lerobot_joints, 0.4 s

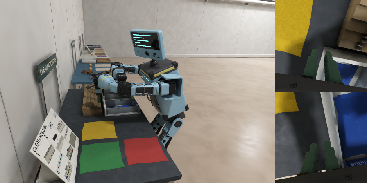R joints 118 18 -93 116 -85 87 -82, 365 -19 159, 0 0 -100, 0 -100 0, 14. L joints 110 3 -83 65 86 -95 62, 555 -19 160, 0 0 -100, 0 -100 0, 14. Torso joints 446. Base. Camera 598 1347 743, -25 -91 -34, -97 26 4
{"right_j1.pos": 117.9, "right_j2.pos": 18.3, "right_j3.pos": -92.8, "right_j4.pos": 116.0, "right_j5.pos": -85.2, "right_j6.pos": 86.7, "right_j7.pos": -82.5, "right_grip.pos": 13, "left_j1.pos": 110.1, "left_j2.pos": 2.5, "left_j3.pos": -83.5, "left_j4.pos": 64.8, "left_j5.pos": 85.7, "left_j6.pos": -95.1, "left_j7.pos": 62.1, "left_grip.pos": 13, "t1.pos": 446.1, "forward.pos": 0.0, "left.pos": 0.0, "turn_left.pos": 0.0}

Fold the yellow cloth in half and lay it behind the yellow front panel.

{"right_j1.pos": 117.9, "right_j2.pos": 18.5, "right_j3.pos": -92.7, "right_j4.pos": 116.2, "right_j5.pos": -85.3, "right_j6.pos": 86.7, "right_j7.pos": -82.4, "right_grip.pos": 13, "left_j1.pos": 110.2, "left_j2.pos": 2.4, "left_j3.pos": -83.5, "left_j4.pos": 64.8, "left_j5.pos": 85.6, "left_j6.pos": -95.1, "left_j7.pos": 62.2, "left_grip.pos": 13, "t1.pos": 446.1, "forward.pos": 39.6, "left.pos": 52.9, "turn_left.pos": 0.1}
